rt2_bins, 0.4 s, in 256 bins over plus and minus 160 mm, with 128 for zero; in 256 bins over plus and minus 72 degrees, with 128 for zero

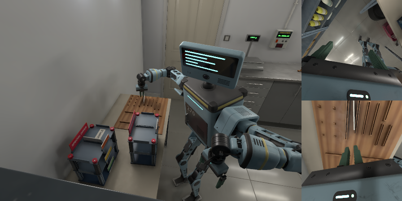R 292 -596 162, -2 -10 -99, -97 23 0, 14. L 286 392 317, 0 0 -100, 0 -100 0, 110. Base. Camera 694 671 1032, -30 -76 -58, -93 37 0

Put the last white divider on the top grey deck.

0 98 73 86 138 126 112 223 128 128 128 128 128 128 0 128 128 128
